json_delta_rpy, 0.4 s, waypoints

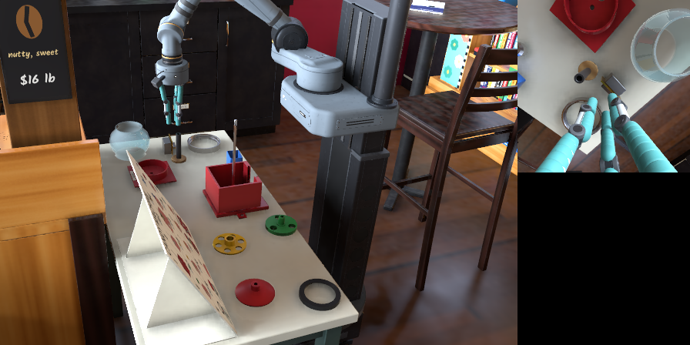R 448 -252 121, -1 1 -100, 100 -8 -1, 22. Camera 845 1410 920, -34 -79 -50, -93 36 6

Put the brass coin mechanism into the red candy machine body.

{"arm": {"position": {"x": 8.3, "y": -14.7, "z": -41.7}, "rotation": {"roll": -0.9, "pitch": -0.8, "yaw": -0.3}}}
